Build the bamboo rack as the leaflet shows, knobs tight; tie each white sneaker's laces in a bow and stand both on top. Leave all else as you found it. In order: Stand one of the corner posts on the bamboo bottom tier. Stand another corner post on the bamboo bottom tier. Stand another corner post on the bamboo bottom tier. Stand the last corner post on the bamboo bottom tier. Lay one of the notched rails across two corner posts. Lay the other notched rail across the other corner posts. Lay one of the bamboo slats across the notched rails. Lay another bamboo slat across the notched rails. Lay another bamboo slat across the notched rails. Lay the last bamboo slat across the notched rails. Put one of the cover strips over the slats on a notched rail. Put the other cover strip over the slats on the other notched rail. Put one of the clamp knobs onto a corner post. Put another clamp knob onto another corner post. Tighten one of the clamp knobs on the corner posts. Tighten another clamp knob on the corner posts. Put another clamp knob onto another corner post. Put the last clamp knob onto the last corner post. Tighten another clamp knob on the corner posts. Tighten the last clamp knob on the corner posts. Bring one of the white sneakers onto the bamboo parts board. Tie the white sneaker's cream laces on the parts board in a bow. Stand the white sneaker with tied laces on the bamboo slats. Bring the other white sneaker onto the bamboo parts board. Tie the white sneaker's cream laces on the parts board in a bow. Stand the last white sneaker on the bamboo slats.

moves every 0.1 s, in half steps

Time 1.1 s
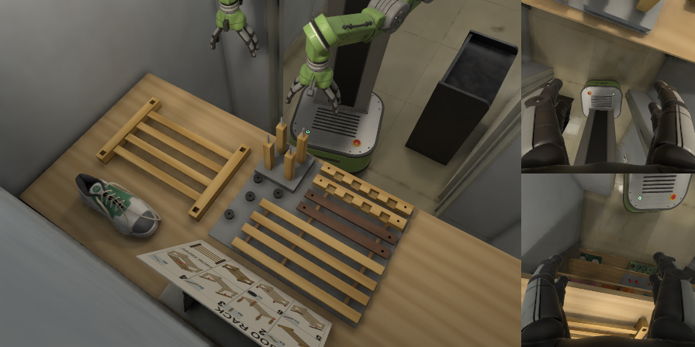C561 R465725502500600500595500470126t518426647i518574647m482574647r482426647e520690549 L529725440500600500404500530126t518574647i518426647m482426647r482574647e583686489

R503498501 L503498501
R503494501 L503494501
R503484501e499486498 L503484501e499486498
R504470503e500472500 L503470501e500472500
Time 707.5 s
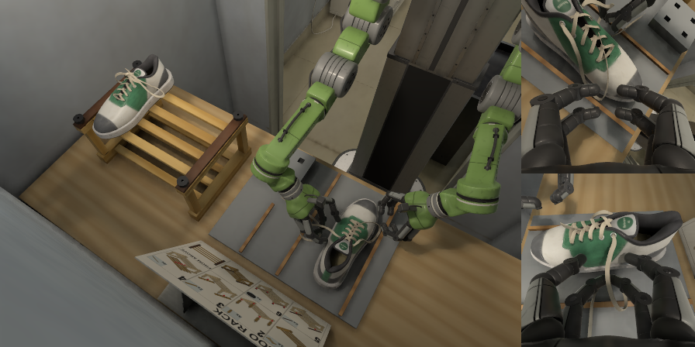C561 R531738340557573462445500417053t519462647i518531647m482507646r482493646e539685428 L570737345443581511493481598020t518518631i518482631m482482631r482518631e642687406

L479532507
L479530507
L484524504
L488516504
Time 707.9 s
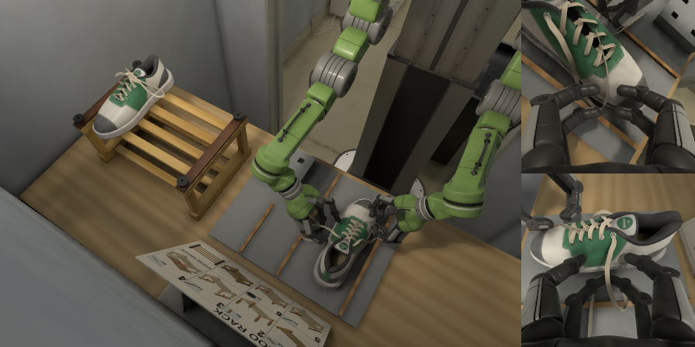C561 R531738340557573462445500417053t519462647i518531647m482507646r482493646e539685428 L566743346443581512493481598020t518518631i518482631m482482631r482518631e642689405

L495508503
hold
hold
Lt500494500i500504501m500505500r500495500
hold
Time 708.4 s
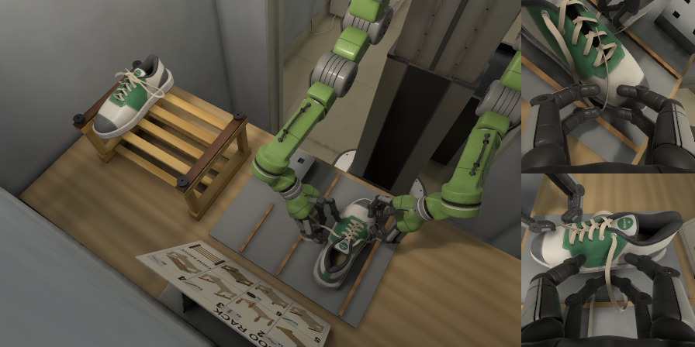C561 R531738340557573462445500417053t519462647i518531647m482507646r482493646e539685428 L565743346443581511493481598019t518518631i518482630m482482631r482518631e642690404

Li500504501m500505500r500495500
Lt500497500i500505500m500505500r500495500
Lt500497500i500505500m500505500r500495500
Lm500505500r500495500
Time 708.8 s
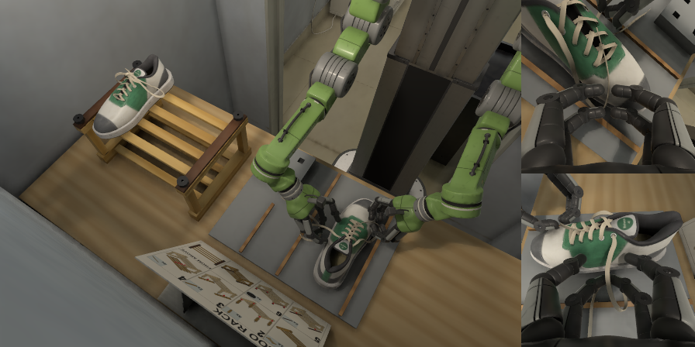C561 R531738340557573462445500417053t519462647i518531647m482507646r482493646e539685428 L565743346443581511493481598006t518511630i518489630m482489631r482511631e642690404

Lt500497501i500504501m500505500r500495500
Lt500497501i500504501m500505500r500495500
Lt500497501i500504501
Lt500496500i500505500m500506499r500494499
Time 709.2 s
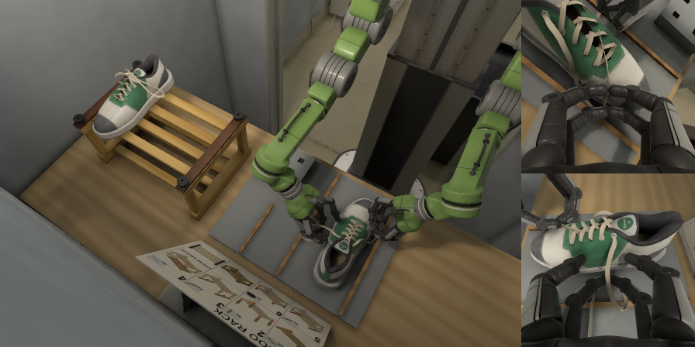C561 R531738340557573462445500417053t519462647i518531647m482507646r482493646e539685428 L565743346443581511493481598000t518507630i518492630m482493631r482507631e642690404

Lt500496500i500505500m500506499r500494499
L499502503t500495500i500505500m500506499r500494499
Lt500497497i500506496m500508495r500493495
Lt500489492i500517488m500519486r500481486
